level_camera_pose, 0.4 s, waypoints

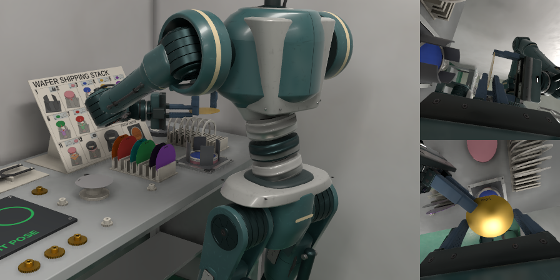R -3 348 1512, 1 100 1, 51 -1 86, 99. L -53 359 1508, 100 -1 7, -1 -100 0, 12. Base. Camera 533, 1 29 96, 100 -4 0
R499587628501600501551499586099 L487590627600499507499400500012 B500500500

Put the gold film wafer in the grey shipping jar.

R499590628501600501551499586096 L473590626600499508499400500012
